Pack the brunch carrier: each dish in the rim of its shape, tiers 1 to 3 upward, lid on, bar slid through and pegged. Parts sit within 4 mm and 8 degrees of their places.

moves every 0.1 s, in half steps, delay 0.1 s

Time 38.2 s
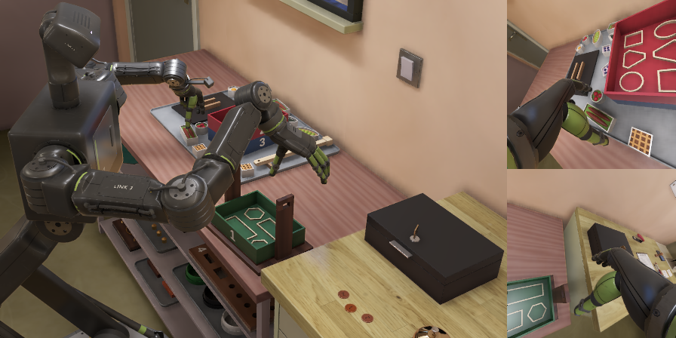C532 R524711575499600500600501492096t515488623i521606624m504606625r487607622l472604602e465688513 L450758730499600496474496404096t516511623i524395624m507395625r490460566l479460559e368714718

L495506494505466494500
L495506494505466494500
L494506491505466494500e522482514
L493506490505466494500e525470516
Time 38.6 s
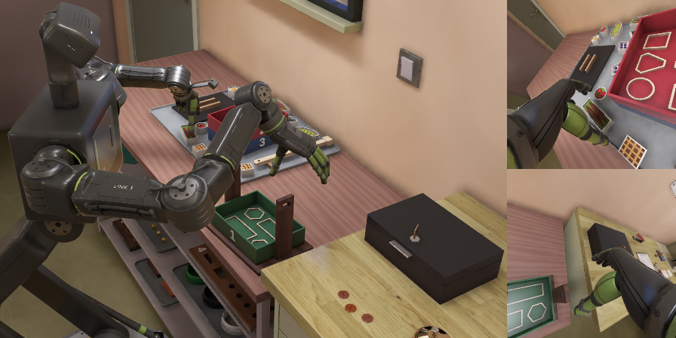C532 R524711575499600500600501492096t515488623i521606624m504606625r487607622l472604602e465688513 L450760729505600500499500400096t516511623i524395624m507395625r490460566l479460559e372714720

L493508490504466495500e527470517
L493506490505468496500e530472517
L490506490506468495500e532472514
L491506489505470496500e533476512
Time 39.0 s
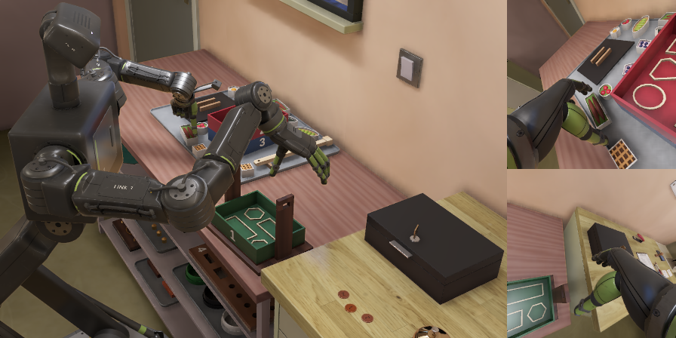C532 R524711575499600500600501492096t515488623i521606624m504606625r487607622l472604602e465688513 L448762728508599506525504403096t516511623i524395624m507395625r490460566l479460559e378707723

L494504491505474496500e533482509
L495502494504482498500e525484506
L496500495501488498500e516484505
L498498496
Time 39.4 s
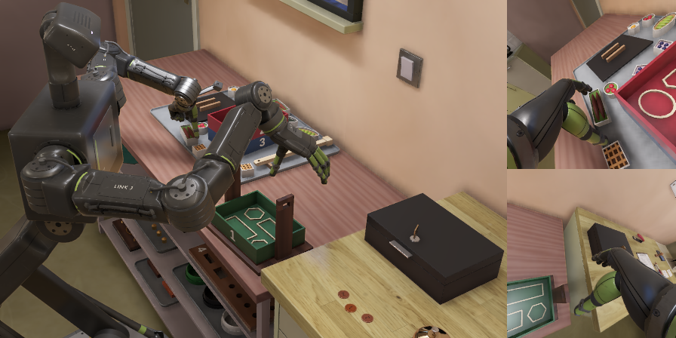C532 R524711575499600500600501492096t515488623i521606624m504606625r487607622l472604602e465688513 L447763727509599511541507409096t516511623i524395624m507395625r490460566l479460559e384703725

hold
hold
hold
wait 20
L494498508500504500500t500502500i500499500m499499500
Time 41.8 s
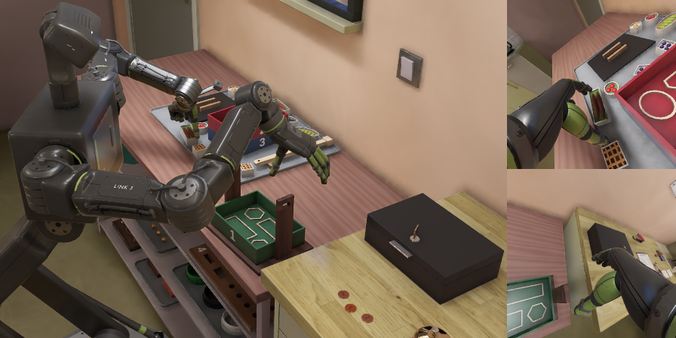C532 R524711575499600500600501492096t515488623i521606624m504606625r487607622l472604602e465688513 L447763726509599511542506410096t516511623i524395624m507395625r490460566l479460559e385702726

L491498519500508500500
L490498525500510500500e472490494
L490496527500510500500e469486495
L491496523501508498500
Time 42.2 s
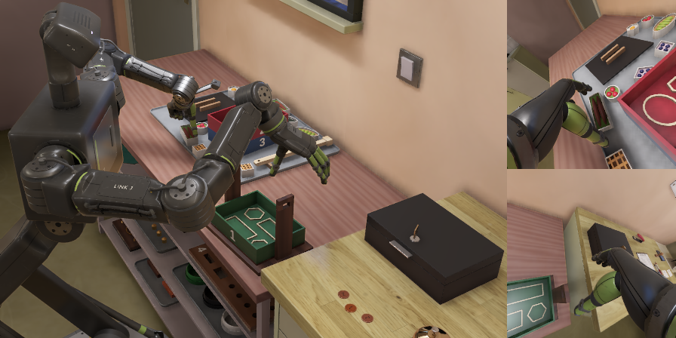C532 R524711575499600500600501492096t515488623i521606624m504606625r487607622l472604602e465688513 L446763731509599510537506407096t515513623i524394624m506394625r490460566l479460559e381701725

L492498514501506498500
L495498506
hold
hold
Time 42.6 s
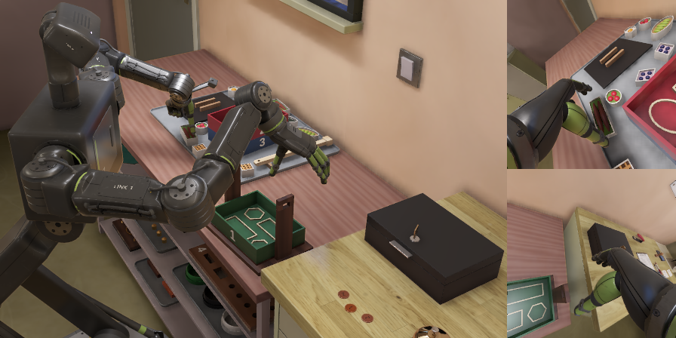C532 R524711575499600500600501492096t515488623i521606624m504606625r487607622l472604602e465688513 L445763734510599510534506406096t515513623i524394624m506394625r490460566l479460559e377700724

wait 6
L500504497
L500512497
L498524499
L498532499
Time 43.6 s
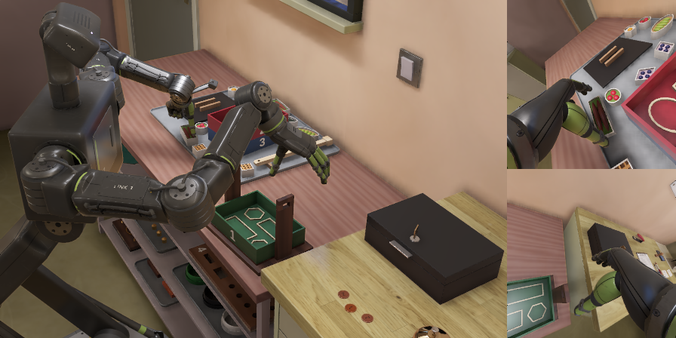C532 R524711575499600500600501492096t515488623i521606624m504606625r487607622l472604602e465688513 L445765734510599510534506406096t515513623i524394624m506394625r490460566l479460559e377700724

L498532499500502500500
L498528499
L498518499
L500508497
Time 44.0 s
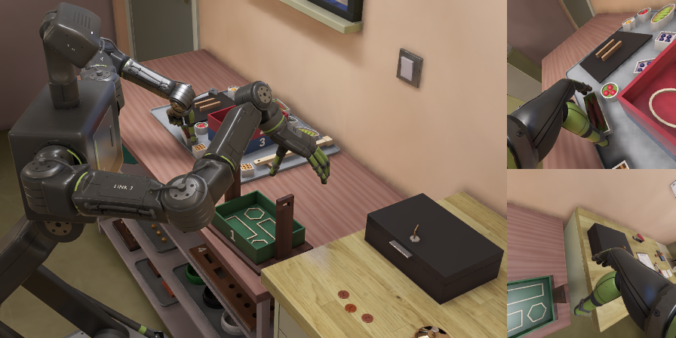C532 R524711575499600500600501492096t515488623i521606624m504606625r487607622l472604602e465688513 L445772734510599510533506406096t515513623i524394624m506394625r490460566l479460559e380699725

L500502497
hold
hold
Lt500495501i500505501m500506500
hold
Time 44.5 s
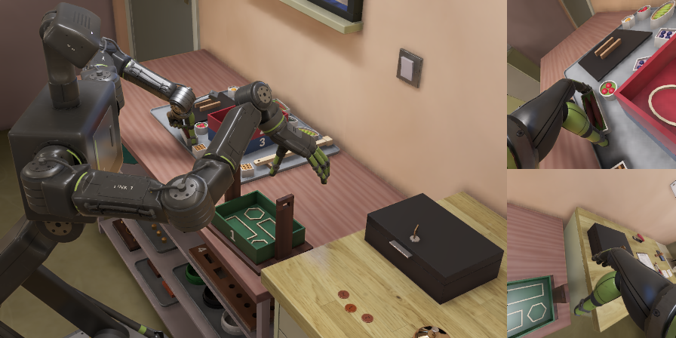C532 R524711575499600500600501492096t515488623i521606624m504606625r487607622l472604602e465688513 L445774734510599510533506406096t515513623i524394624m506394625r490460566l479460559e381699725

Lt499495501i500499500m500506500
Lt499496501i500501500m500501500
Lt500490503i500506502m500503501r500500499
Lt500485503i499509502m500506501r500500497l500500498
Lt501481503i499510502m500509501
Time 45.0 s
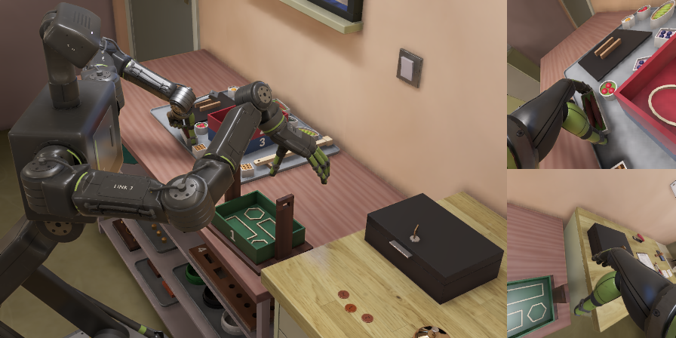C532 R524711575499600500600501492096t515488623i521606624m504606625r487607622l472604602e465688513 L445774734510599510533506406096t515509624i524396625m506398625r490460566l479460559e381699725

Lt501482503r500500497l501500497
Lm500510500r500500497
Ll501499498
Lr500500497l500500498
hold
Lm500509501r500499497l500500498
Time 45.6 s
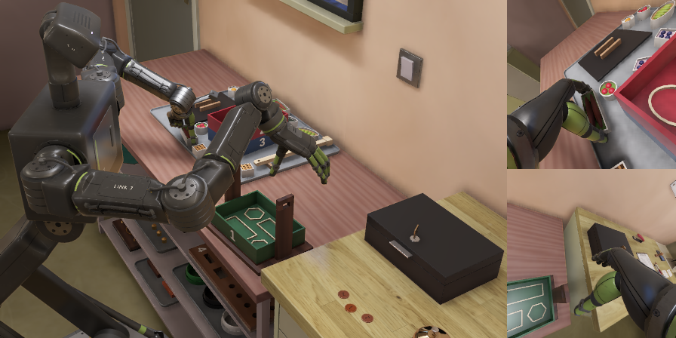C532 R524711575499600500600501492096t515488623i521606624m504606625r487607622l472604602e465688513 L445774734510599510533506406094t516507624i524397625m506399625r490460560l479460555e381699725

L498492499
L498480499
L500460497r500499498l500499498
L504436495502502501500e484506495
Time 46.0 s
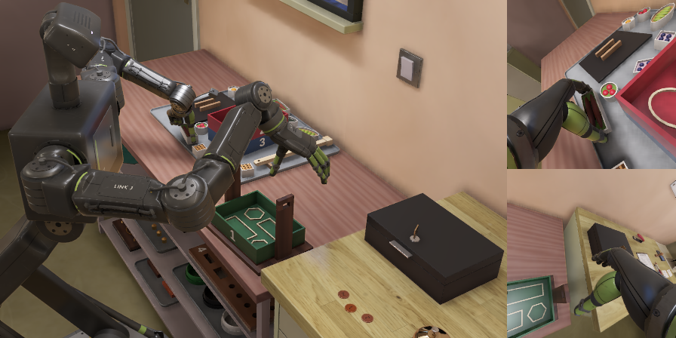C532 R524711575499600500600501492096t515488623i521606624m504606625r487607622l472604602e465688513 L445771734510599510533506406094t516507624i524397625m506398625r490459558l478460553e380699725

L510416493502506501500e484510495
L519406491500510500500t499484502r500499499l500499499
L531408491500514500500
L548420488500520500500
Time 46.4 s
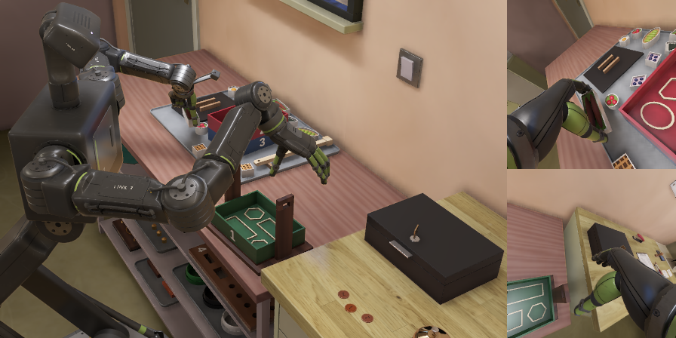C532 R524711575499600500600501492096t515488623i521606624m504606625r487607622l472604602e465688513 L449753733511599510528506404094t515507624i524397625m506399625r490458556l478458551e377700724

L565440485500526500500
L578460485500530500500
L587474482501534498500
L589482480501536498500
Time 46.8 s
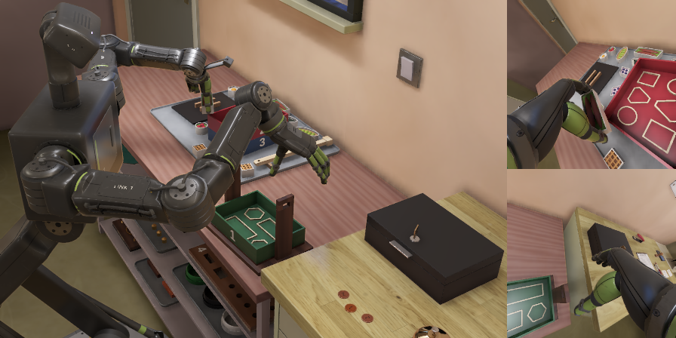C532 R524711575499600500600501492096t515488623i521606624m504606625r487607622l472604602e465688513 L464742730512599507507506400094t515507624i524398625m506399625r490458556l478458551e387698726

L590486479500536500500
L590488479500536500500t501484503r499499500
L588488478500536497500
L585488475500534497500
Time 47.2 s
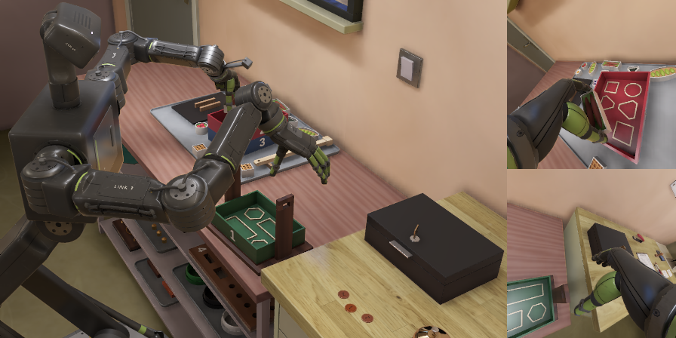C532 R524711575499600500600501492096t515488623i521606624m504606625r487607622l472604602e465688513 L485740726513599503479506402094t515507624i524398625m506399625r490458556l478458551e400696727

L583488474501534498500
L580486472501536498500
L578486468500536497500
L575486465500536497500
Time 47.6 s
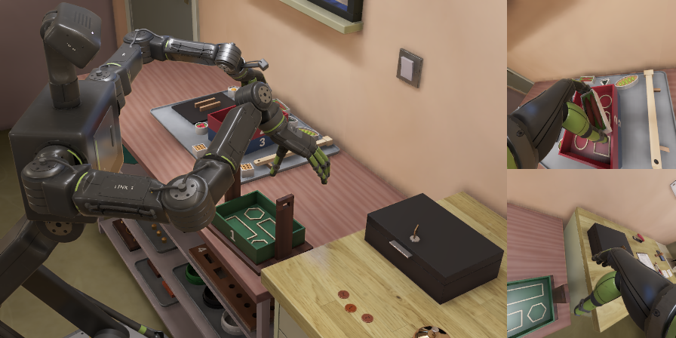C532 R524711575499600500600501492096t515488623i521606624m504606625r487607622l472604602e465688513 L504738720514599499454506411094t515507624i524398625m506399625r489457556l478458551e412694726

Re499500502 L571486463501536498500e548486488
L568486461501536498500
L568486458500534497500
L563490454498534499500
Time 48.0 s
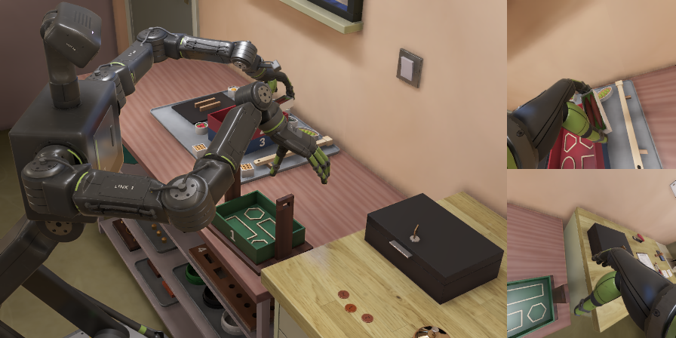C532 R524711575499600500600501492096t515488623i521606624m504606625r487607622l472604602e465688512 L520736712513599495431506428094t515507624i524398625m506399625r489457556l478458551e423691724

L560488452500536500500
L556486450501536498500
L553486447500536497500
L551486443498536499500e542488476
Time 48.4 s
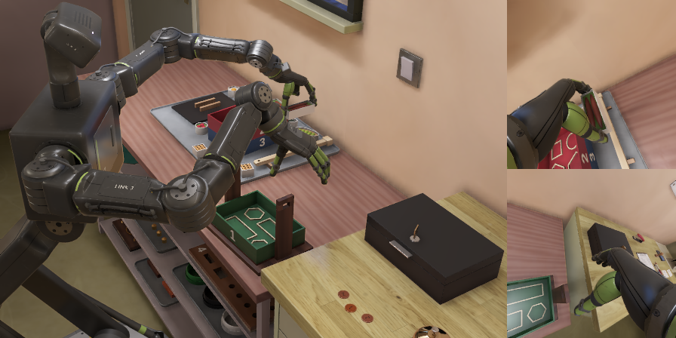C532 R524711575499600500600501492096t515488623i521606624m504606625r487607622l472604602e465688512 L534734701511599492414506449094t515507624i524398625m506399625r489457556l478458551e434690719

L548486441500534500500
L546486440501534498500
L546488437500536497500
L544486436498536499500
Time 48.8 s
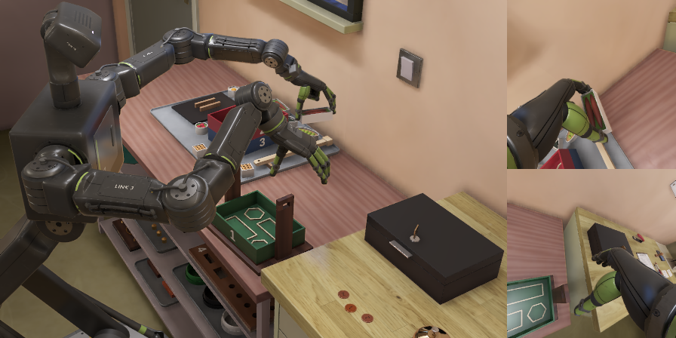C532 R524711575499600500600501492096t515488623i521606624m504606625r487607622l472604602e465688512 L546732688509599489404505474094t515507624i524398625m506399625r489457556l478458551e444688714

L543488437500536500500
L544486436501536498500
L542488439501532498500
L539488447500528500500
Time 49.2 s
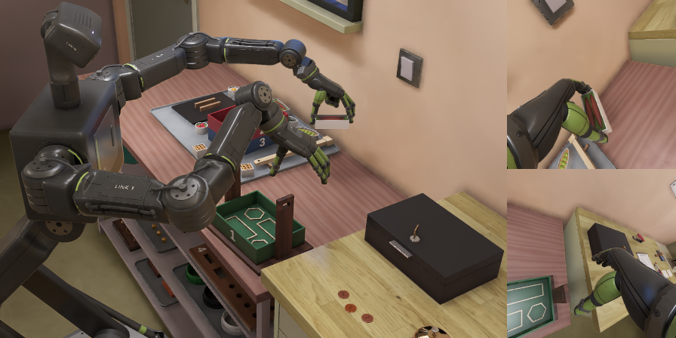C532 R524711575499600500600501492096t515488623i521606624m504606625r487607622l472604602e465688512 L556730675505599486400505501094t515507624i524398625m506399625r489457556l478458551e455688704

L531490461498524499500
L522492474498516499500
L511494485501508498500
hold
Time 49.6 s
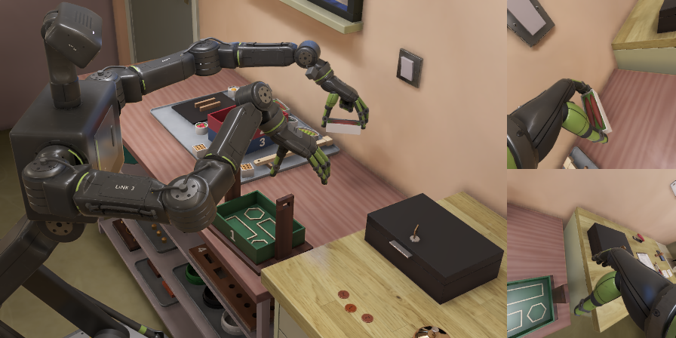C532 R524711575499600500600501492096t515488623i521606624m504606625r487607622l472604602e465688513 L563729667503599485401505516094t515507624i524398625m506399625r489457556l478458551e463689695

hold
Lt501484502i500509502m499509500
L498496499
hold
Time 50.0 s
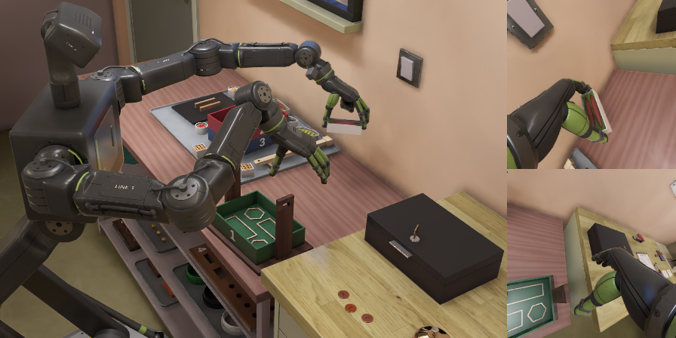C532 R524711575499600500600501492096t515488623i521606624m504606625r487607622l472604602e465687513 L563729667503599486402506517094t515507624i524398625m505399625r489457556l478458551e464689694

hold
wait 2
L494494498
hold
hold
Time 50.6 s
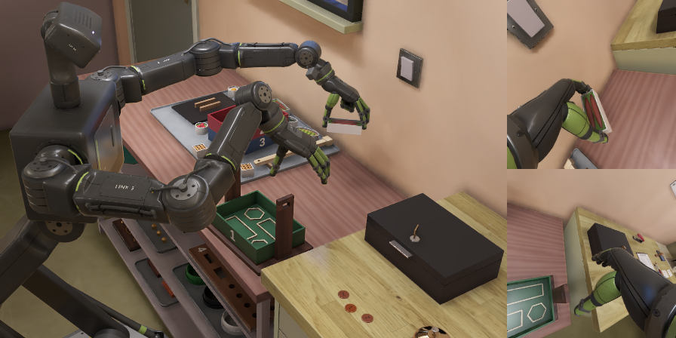C532 R524711575499600500600501492096t515488623i521606624m504606625r487607622l472604602e465688513 L563729667503599486402506517093t516507624i524398625m505399625r489457556l478458551e464689694

hold
L497496498 B498501497
B492505490
B484510479
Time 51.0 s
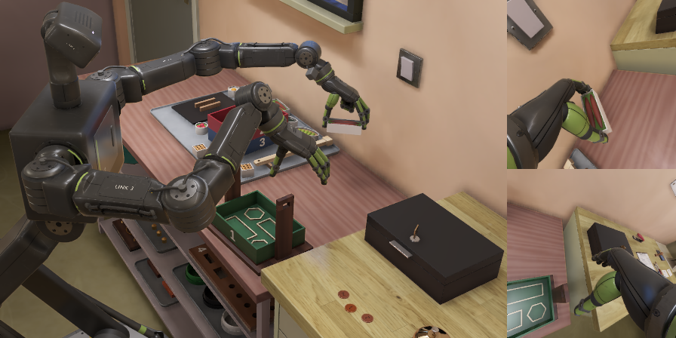C532 R524711574499600500600501491096t515488623i521606624m504606625r487607622l472604602e465688512 L563729666503599486402505517093t516507624i524398625m505399625r489457556l478458551e464689694

B476516467
B469521457
B463526448
B458530440
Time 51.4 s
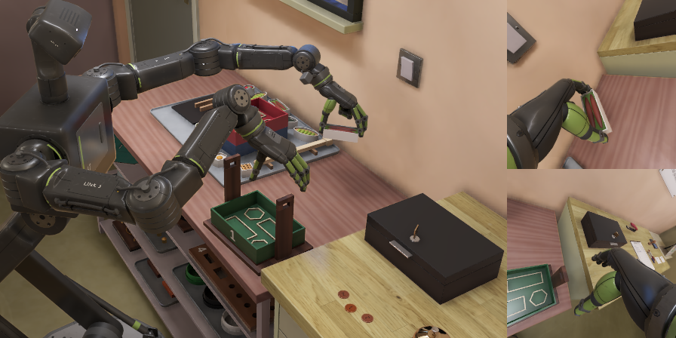C532 R510711568499600500598501480096t515488623i521606624m504606625r487607622l472604602e448687513 L559728655502599486404506528093t516507624i524398625m505399625r489457556l478458551e463689694

Lt499485503m500509501 B453534433
B450536429
B447538425
B446539423
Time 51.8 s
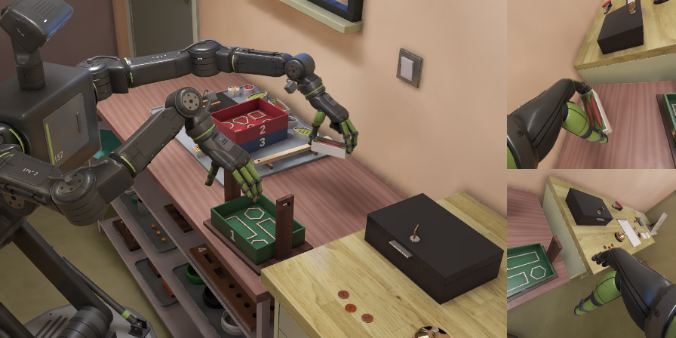C532 R482711560499600501592501460096t515488623i521606624m504606625r487607622l472604602e412687519 L549728635498599486412505547094t515508624i524398625m505399626r489457556l478458551e464689693

B446539423
B448538426
B450536429
B454534433
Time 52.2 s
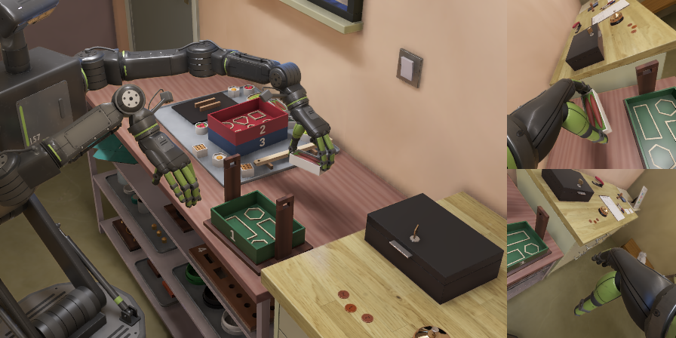C532 R450711559500600501580501440096t515488623i521606624m504606625r487607622l472604602e372688535 L532728616495599486426506566094t515508624i524398625m505399626r489457556l478458551e463689692

B458530439
B463526448
B469521457
B476516467
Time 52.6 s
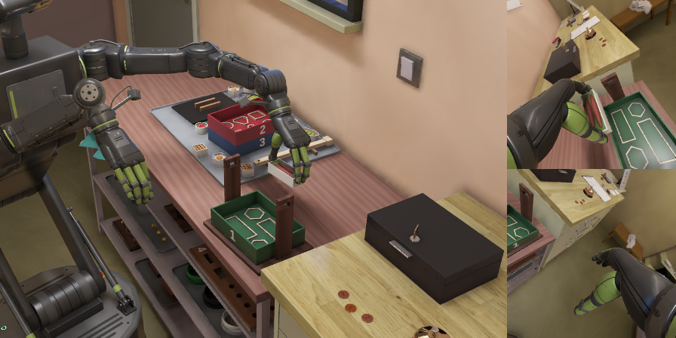C532 R427711562500600501568501427096t515488623i521606624m504606625r487607622l472604602e344688554 L518729604493599487438506579094t515508624i524398625m505399626r489457556l478458551e463689690

B484510477
B492505489
hold
hold
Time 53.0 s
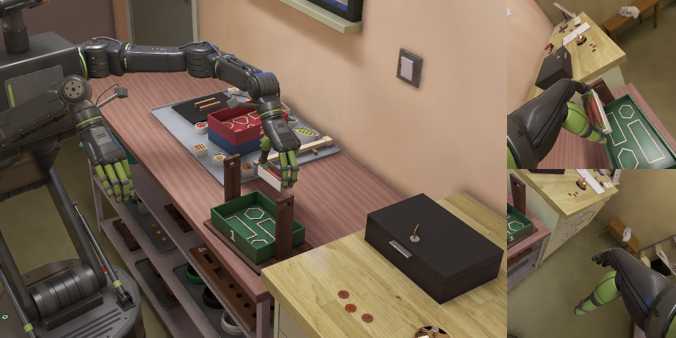C532 R419711564500600501564501423096t515488623i521606624m504606625r487607622l472604602e333688563 L512729601492599488443506582094t515508624i524398625m505399626r489457556l478458551e462689690

hold
hold
Lt501484502m500509500
hold
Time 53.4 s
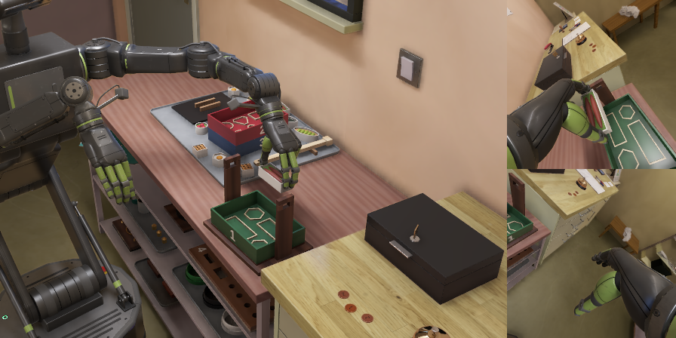C532 R420711564500600501564501423096t515488623i521606624m504606625r487607622l472604602e334688563 L512729600492599488443505582094t515508624i524398625m505399626r489457556l478458551e463689691

hold
hold
hold
hold
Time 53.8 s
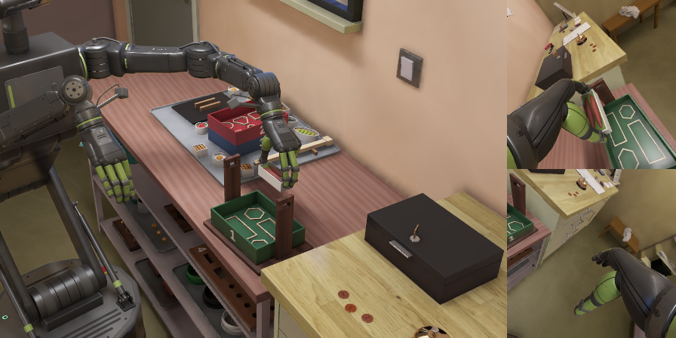C532 R419711564500600501564501423096t515488623i521606624m504606625r487607622l472604602e334687563 L512729601492599488443506582093t515507624i524398625m506399625r489457556l478458551e463689691

hold
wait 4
L497506500
L496520502
L498542503
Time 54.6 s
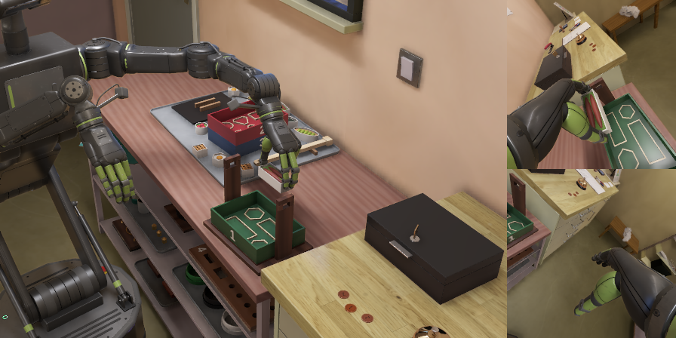C532 R419711564500600501564501423096t515488623i521606624m504606625r487607622l472604602e334688563 L512730601492599488443506582093t515507624i524398625m506399625r489457556l478458551e463689691

L498562503501498498500
L498580503
L496588505501498498500
L498588506
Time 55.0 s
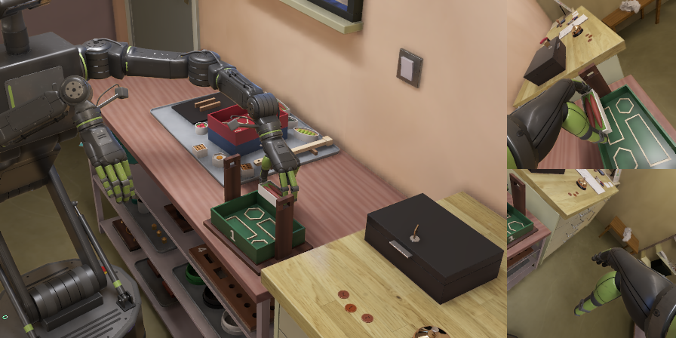C532 R419711564500600501564501423096t515488623i521606624m504606625r487607622l472604602e334688563 L513746601493599489443505582093t515507624i524398625m506399625r489457556l478458551e463696692

L498580503500500497500e497534490
L498564503500500497500e497524490
L496546502
L496526502501498498500
